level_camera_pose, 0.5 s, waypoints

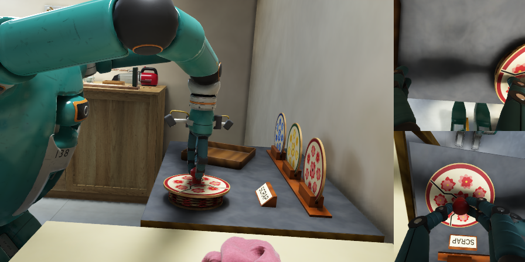R 19 265 837, -1 100 1, -16 -1 99, 21, tips 0 -18 145, 12 19 146, -12 19 146. L 24 293 987, -1 100 5, -4 5 -100, 126, tips 0 94 134, 12 -94 134, -12 -94 134. Base. Camera 338, 1 20 98, 100 -6 0
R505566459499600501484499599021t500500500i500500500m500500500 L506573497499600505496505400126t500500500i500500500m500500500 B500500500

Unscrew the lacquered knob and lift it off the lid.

R505566460499600501405499530007t500531483i500475489m500474489 L506574497499600507496507400126t500498500 B499500500
